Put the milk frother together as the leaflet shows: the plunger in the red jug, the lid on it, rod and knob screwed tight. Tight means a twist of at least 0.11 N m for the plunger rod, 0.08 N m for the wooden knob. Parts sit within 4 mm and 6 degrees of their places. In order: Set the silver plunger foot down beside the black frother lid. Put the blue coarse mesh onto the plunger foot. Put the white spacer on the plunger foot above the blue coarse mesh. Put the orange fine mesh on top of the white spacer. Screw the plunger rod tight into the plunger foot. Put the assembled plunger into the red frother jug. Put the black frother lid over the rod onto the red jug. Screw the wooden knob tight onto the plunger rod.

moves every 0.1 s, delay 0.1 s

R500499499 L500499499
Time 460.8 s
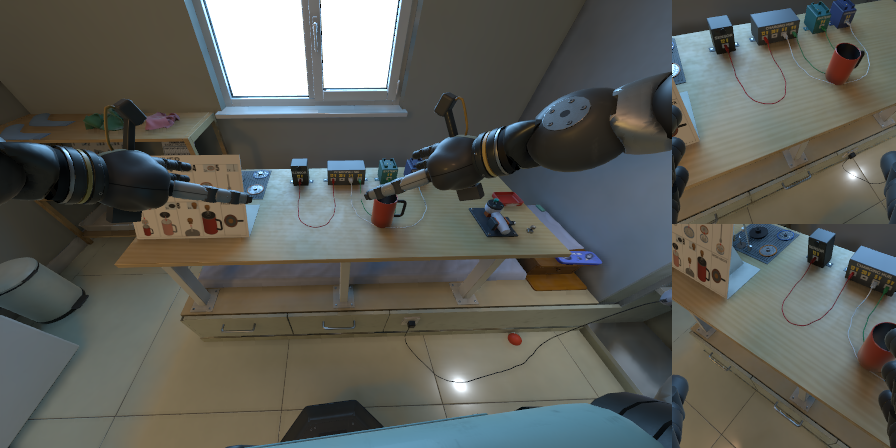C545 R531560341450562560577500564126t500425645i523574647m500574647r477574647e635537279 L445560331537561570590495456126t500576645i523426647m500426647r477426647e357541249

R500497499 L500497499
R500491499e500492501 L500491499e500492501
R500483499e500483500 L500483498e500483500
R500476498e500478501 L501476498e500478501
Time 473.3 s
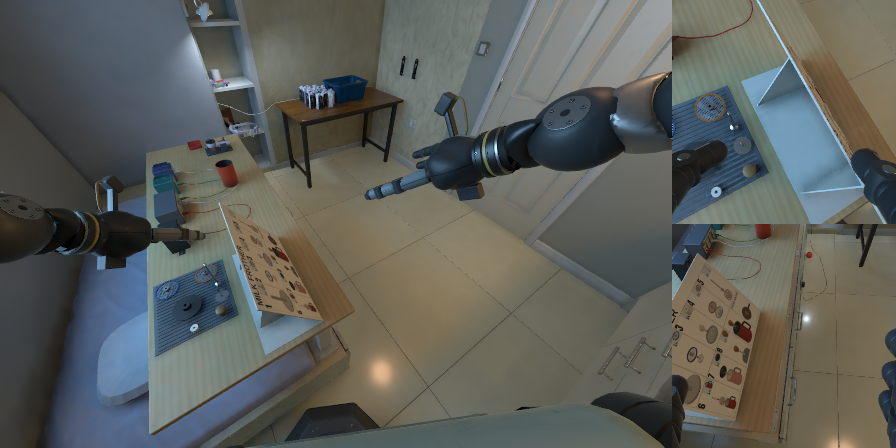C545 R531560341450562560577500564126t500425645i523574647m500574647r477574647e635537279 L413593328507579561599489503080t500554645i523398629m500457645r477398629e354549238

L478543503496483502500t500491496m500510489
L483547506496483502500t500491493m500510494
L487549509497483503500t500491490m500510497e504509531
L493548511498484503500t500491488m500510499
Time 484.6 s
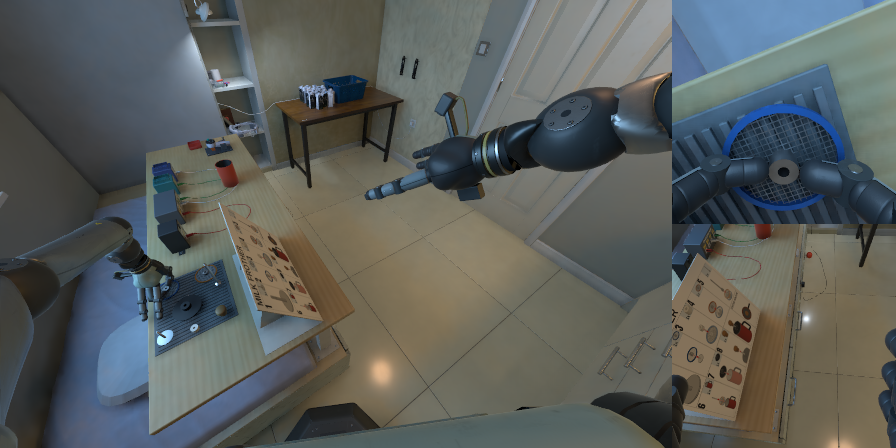C545 R531560341450562560577500564126t500425645i523574647m500574647r477574647e635537278 L352684348500600501491499600017t500519629i523398629m500484630r477397629e382575289

Lt500497500m500500501
Lt500501500
L500500498t500500499i500501501m500503499
L502489495500499501500t500498498i500505504m500506497r500503503
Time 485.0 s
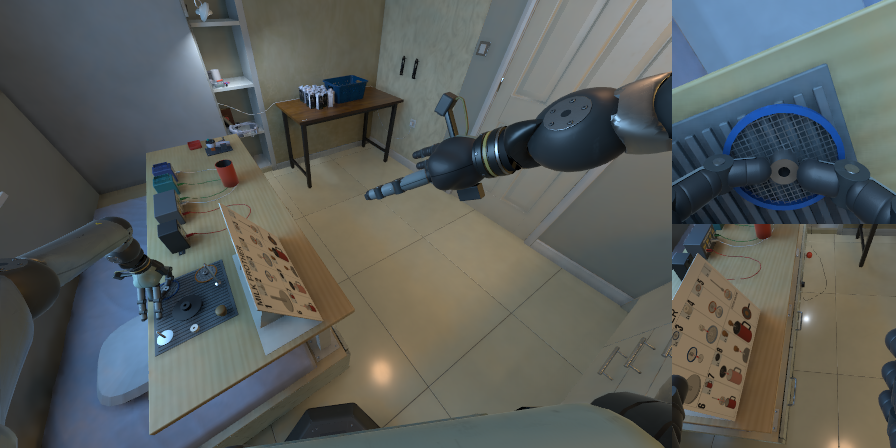C545 R531560341450562560577500564126t500425645i523574647m500574647r477574647e635537279 L352684348500600501491499600014t500517629i523398629m500485630r477397629e382575289

L505477491500496500500t500496498i500506505m500508497r500507506
L510468480500492500500i500506505r500508506
L517465469500490500500t500495498i500506505r500507506
L520466464500489500500i500507505m500507497r500506505
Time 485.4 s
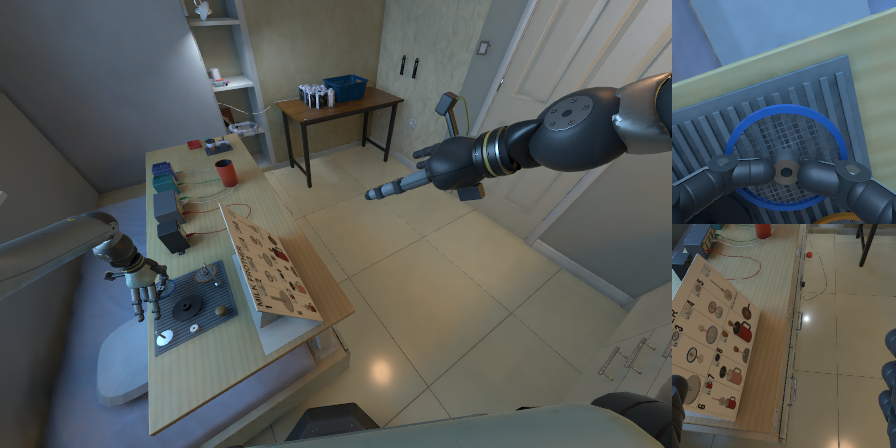C545 R531560341450562560577500564126t500425645i523574647m500574647r477574647e635536278 L355674342499600500483499599012t500517628i523404634m500487630r477405635e373568280

L523471462500488499500i500507504r500507504
L525485459500488499500t500495498i500507504r500505503
L525499457500489499500i500507504
L524508458499490499500i500507504
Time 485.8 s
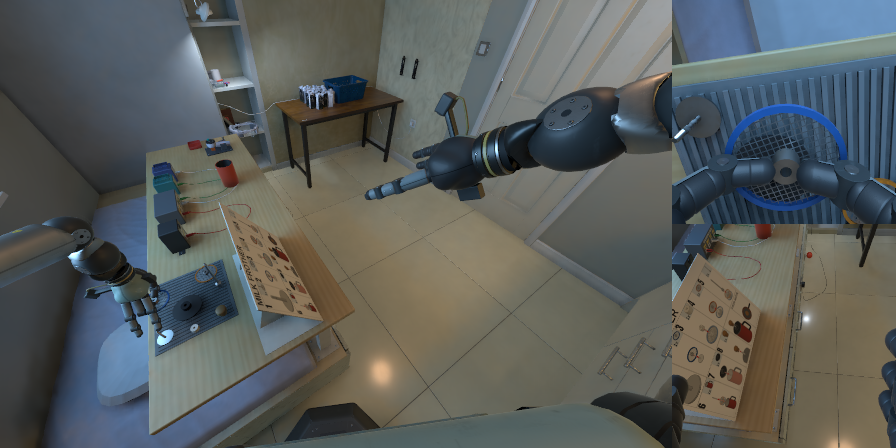C545 R531560341450562560577500564126t500425645i523574647m500574647r477574647e635537279 L365664326499600501466498594012t500517628i523412640m500487630r477415642e360561260

L522511461499490499500i500507504
L517509471500492499500i500507503
L512506480500495500500
L507503489
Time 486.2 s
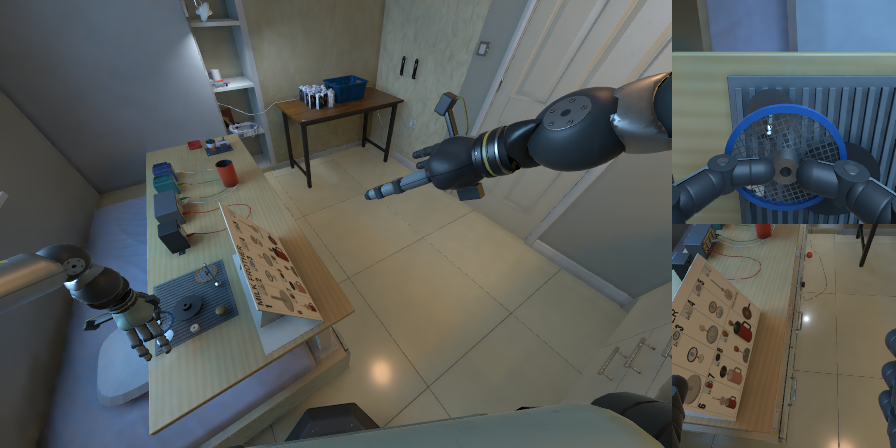C545 R531560341450562560577500564126t500425645i523574647m500574647r477574647e635537279 L373668311499600501454499589012t500517628i523421644m500487630r477416643e357562249

hold
L500499500499500499500
hold
hold
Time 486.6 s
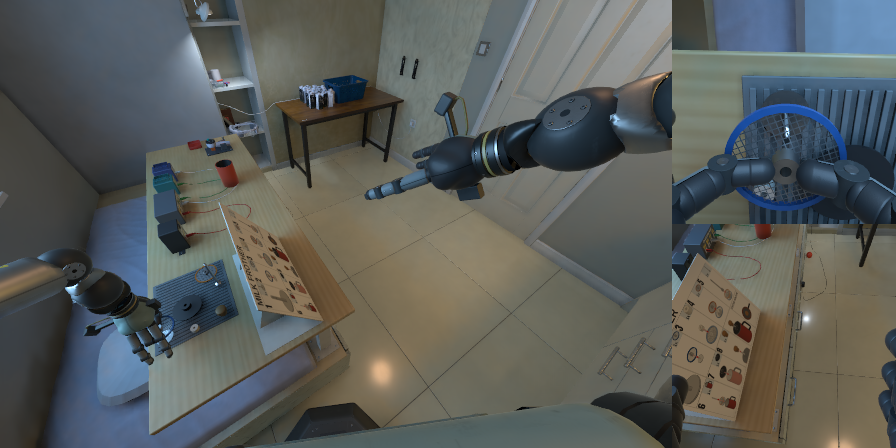C545 R531560341450562560577500564126t500425645i523574647m500574647r477574647e635537279 L374669310500600500453500588012t500517628i523423645m500487630r477416643e356562247

hold
L499500498
L497501497
L496501496
L497501496
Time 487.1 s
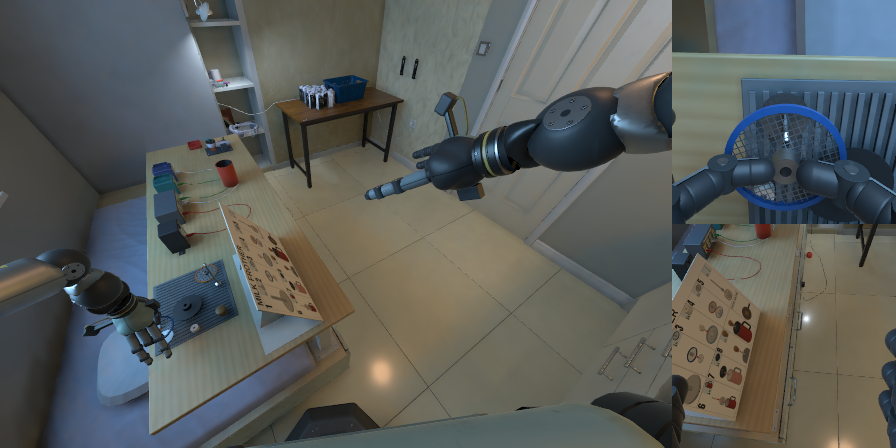C545 R531560341450562560577500564126t500425645i523574647m500574647r477574647e635537279 L373669310500600500453500589012t500517628i523423645m500487630r477416643e356562247

L498502497
L498503497
L499503498
L500502499
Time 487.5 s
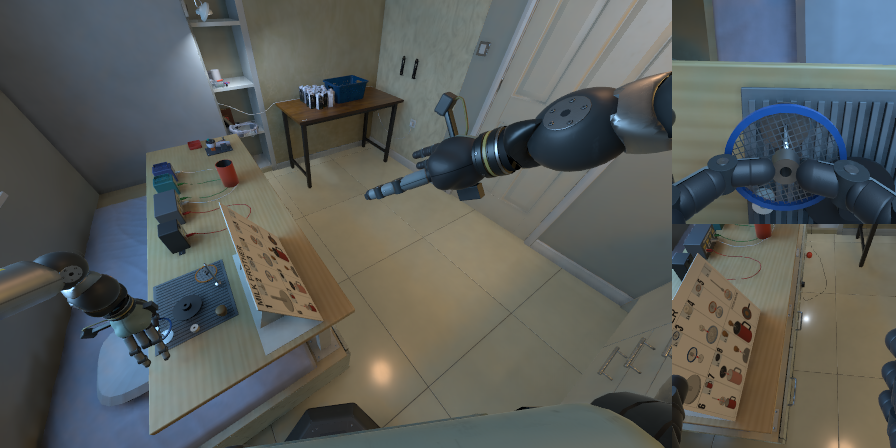C545 R531560341450562560577500564126t500425645i523574647m500574647r477574647e635537279 L372670309500600500454500589012t500517628i523423645m500487630r477416643e356562247

L501503499
L500504499
L500504500501500500500
L501504500
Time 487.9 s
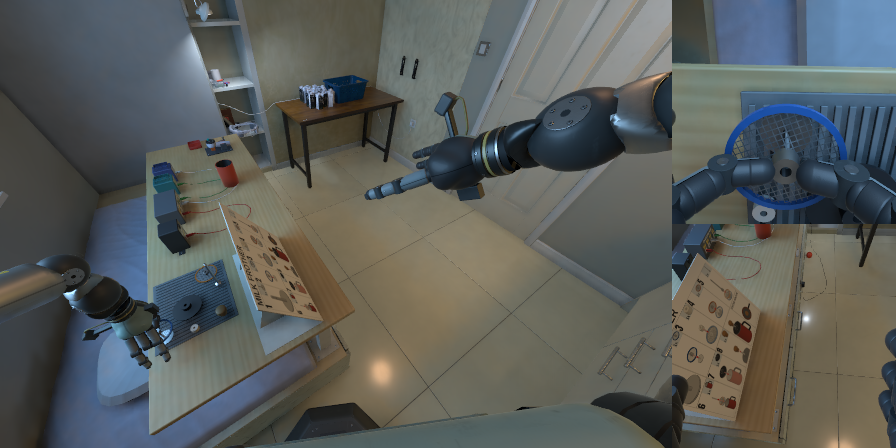C545 R531560341450562560577500564126t500425645i523574647m500574647r477574647e635537279 L372672308500600500454500589012t500517628i523423645m500487630r477416643e356563247

L501504499
L501504499
L500504499
L500504499
